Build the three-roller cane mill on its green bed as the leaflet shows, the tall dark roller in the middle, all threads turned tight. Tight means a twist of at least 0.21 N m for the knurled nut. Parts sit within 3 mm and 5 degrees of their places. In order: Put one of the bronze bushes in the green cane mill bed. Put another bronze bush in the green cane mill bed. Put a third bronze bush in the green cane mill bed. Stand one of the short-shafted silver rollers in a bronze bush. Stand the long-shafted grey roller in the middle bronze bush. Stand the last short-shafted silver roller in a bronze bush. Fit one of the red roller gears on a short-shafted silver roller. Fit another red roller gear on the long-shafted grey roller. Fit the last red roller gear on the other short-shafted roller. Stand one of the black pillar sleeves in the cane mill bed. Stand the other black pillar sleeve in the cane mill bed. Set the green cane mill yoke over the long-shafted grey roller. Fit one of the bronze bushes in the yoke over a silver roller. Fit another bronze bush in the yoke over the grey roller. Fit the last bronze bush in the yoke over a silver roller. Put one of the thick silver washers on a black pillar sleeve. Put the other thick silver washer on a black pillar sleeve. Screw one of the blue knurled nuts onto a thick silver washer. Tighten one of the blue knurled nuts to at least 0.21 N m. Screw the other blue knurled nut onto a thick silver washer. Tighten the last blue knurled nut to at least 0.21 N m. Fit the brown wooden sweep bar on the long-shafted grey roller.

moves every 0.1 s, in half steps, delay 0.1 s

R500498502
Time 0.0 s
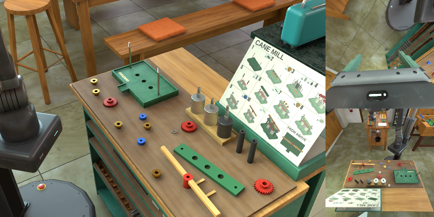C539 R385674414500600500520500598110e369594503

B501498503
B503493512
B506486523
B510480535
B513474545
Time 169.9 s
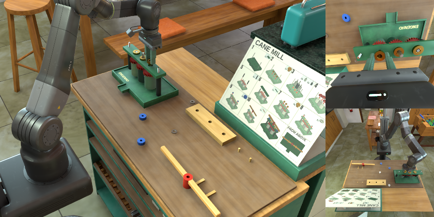C539 R485711595500600500446500584030e430612532

R498514498
R498512498
R498510498
R500506496
R500502496
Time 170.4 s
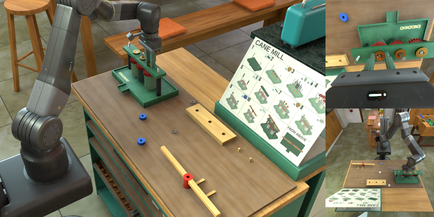C539 R485714596500600500446500584029e430613533

hold
hold
R498500498500500500514
hold
hold
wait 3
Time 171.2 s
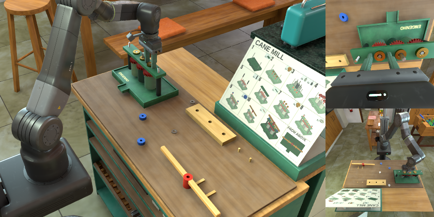C539 R485715596500600500446500584043e431613533

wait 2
R500478496
R501458494500500500497
R507444475
R516444452
R527460425
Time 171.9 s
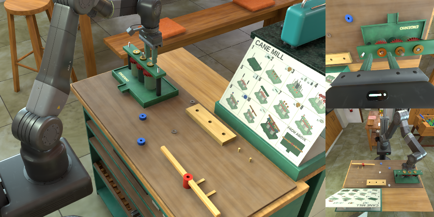C539 R487704591500600500446500584040e429609527

R533482407
R536502402
R536512402
R534522401
R534526401
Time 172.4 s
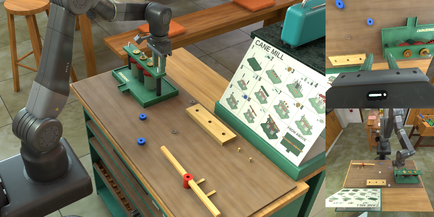C539 R496705566500600501446499584040e431604515

R533534405
R533538409
R531546411
R529552413
R528560421
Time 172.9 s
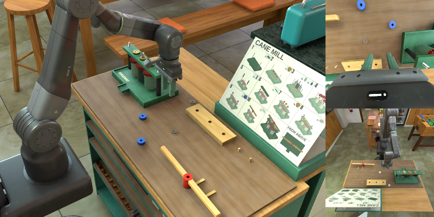C539 R505717541500600501446499584040e438604508

R525568428
R519576444
R513576459
R505566478
R501550492
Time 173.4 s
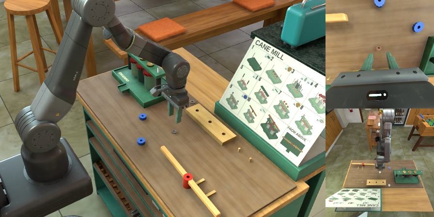C539 R510736528500600500446500584040e449610509

R498526498
hold
hold
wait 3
R498500502
hold
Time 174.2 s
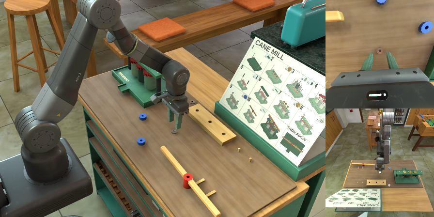C539 R510740528500600500446500584040e451612510

R498498502
hold
hold
hold
R498528498
R498552498
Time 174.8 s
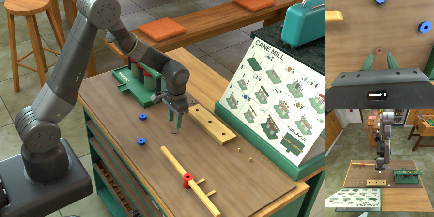C539 R510740529500600500446500584040e452613511

R500550498
R498530498
R496514498
hold
hold
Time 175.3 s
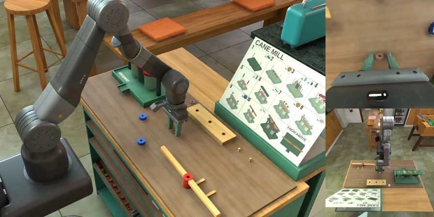C539 R510750528500600500446500584040e457616514

R498500500500500500460
hold
hold
hold
hold
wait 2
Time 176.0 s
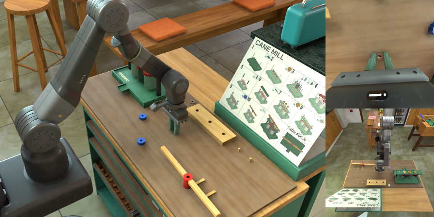C539 R510750528500600500446500584022e456616514

hold
R498478502
R493456505
R479440522
R463434538
R451434555
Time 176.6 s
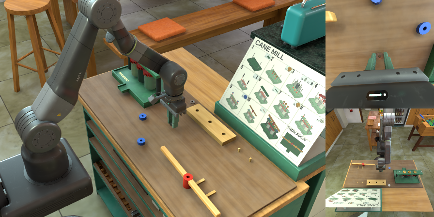C539 R506738533500600500446500584022e448610512

R446440566
R443446574
R443450576
R442454578
R444456580
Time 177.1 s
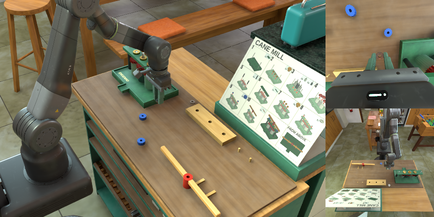C539 R491724553500600500446500584022e433604514

R448460582
R450462585
R451464587
R451466589
R455468591
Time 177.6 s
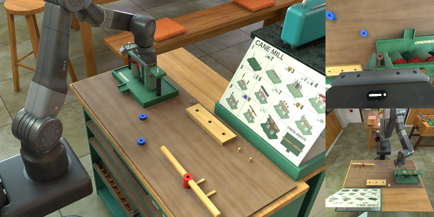C539 R478714576500600500446501584022e424604520

R457470592
R461472592
R463474594
R464476596
R466478597
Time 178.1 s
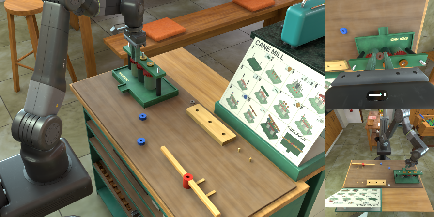C539 R467707602500600499446501584022e421609532

R470480597
R474484598
R476488596
R479496588
R486506567
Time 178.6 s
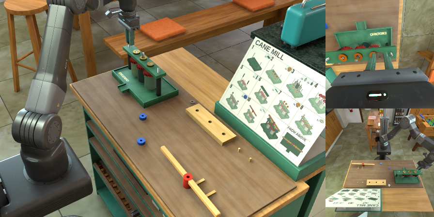C539 R461704628500600499446501584022e420622549

R493514543
R496510520
hold
hold
hold
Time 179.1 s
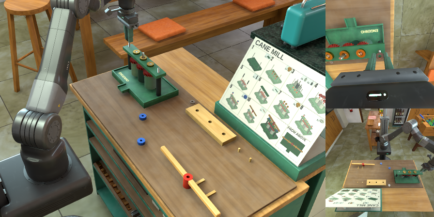C539 R460706634500600500446500584022e420626553

R500498498
hold
R500502498
R500508496
R500512496
R500510496
R498508498
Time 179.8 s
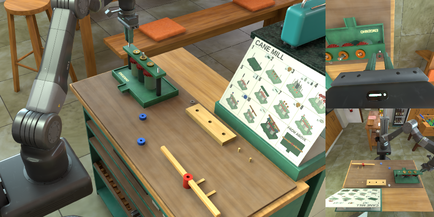C539 R460708635500600500446500584022e420627554

R498506498
R498506498
R500506498
hold
hold
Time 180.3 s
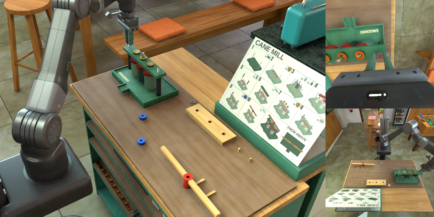C539 R460710634500600500446500584022e420627554

R500512498
R500526498
R500526498
R498512498
R498502498
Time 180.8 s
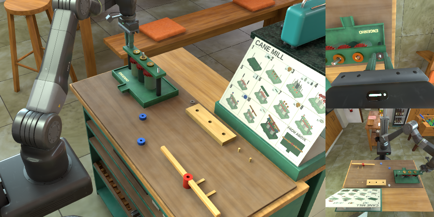C539 R460715635500600500446500584021e420628555

hold
hold
R498500498500500500513
hold
hold
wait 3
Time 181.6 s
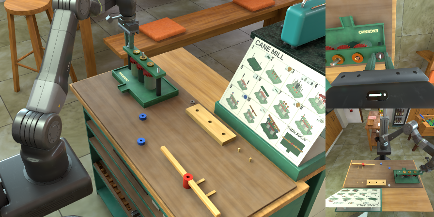C539 R460715635500600500446500584034e420629555

hold
hold
R498480496
R500458496
R507434491500502500500
R518426482500504500497
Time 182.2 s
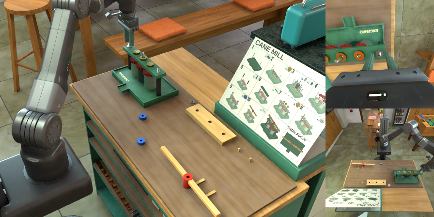C539 R460707634500600500446500584034e420626553

R543442461500504500500
R567466442500504500500
R578490433500506500500
R578502433
R578512433500504500500
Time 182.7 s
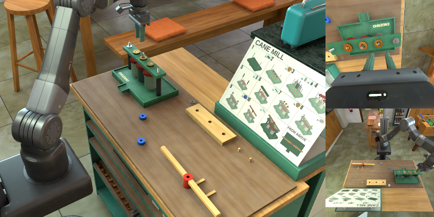C539 R477700620500600500450500586031e427621545

R578516433500504500500
R579524431500506500500
R577526433
R576530435500504498500
R574534434500504498500
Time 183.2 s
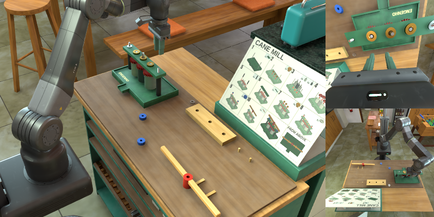C539 R498706603500600500453500588031e437620538

R574538436500504500500
R572540436500506500500
R572544440
R568550440500504498500
R565558443500504498500
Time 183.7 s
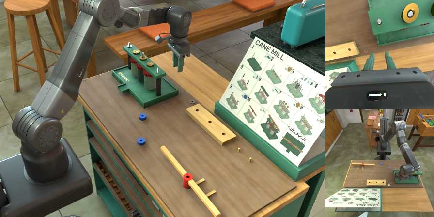C539 R519720585500600501457499591031e450624534

R561562447500504500500
R550568456500504500500
R538570466
R523562479498502498500
R512548487498504500500
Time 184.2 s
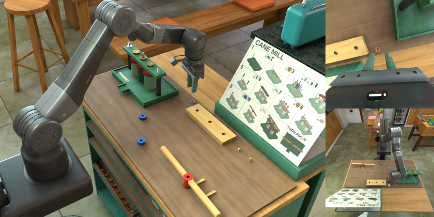C539 R530736577500600500460500592031e460633534

R503524494
R500506496
hold
hold
R500526500
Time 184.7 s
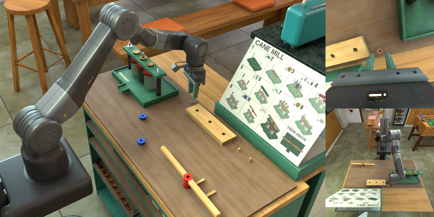C539 R531740576500600500461500592031e462634535

R500552500
R500552500
R500530500
R498512498
hold
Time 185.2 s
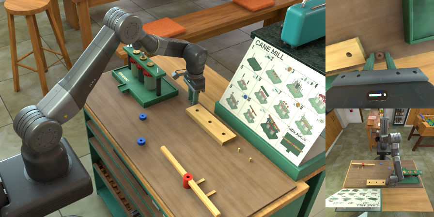C539 R531750576500600500461500592031e464639537

hold
R498500498500500500469
hold
hold
hold
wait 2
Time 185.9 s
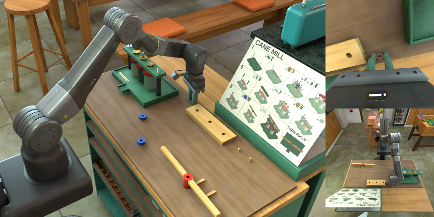C539 R531750576500600500461500592023e464639537

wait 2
R498478500
R496454500500498498500
R488426501502494498500
R476410501500494500500
R463400504500492500500
